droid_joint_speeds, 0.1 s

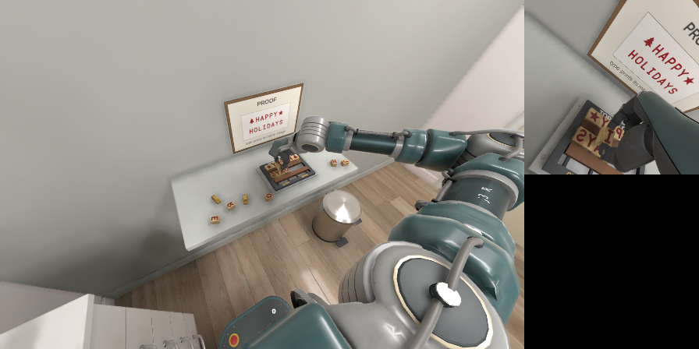R joints 86 86 -97 123 56 -55 49, 474 -317 917, 0 -1 -100, 100 -2 0, 11, tips 15 29 124, 16 65 125, 7 45 63, -10 42 56, -22 42 51. Torso joints 667. Camera 119 -43 1384, 56 -31 -77, -49 -87 0

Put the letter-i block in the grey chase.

[-0.06, 0.23, 0.03, -0.15, 0.18, 0.14, -0.37, 1.00, 0.000, 0.000, 0.000, 0.000, 0.000, 0.000, 0.000, 0.000, 0.000, 0.000, 0.000, 0.000, 0.000, 0.000, 0.000, 0.000]
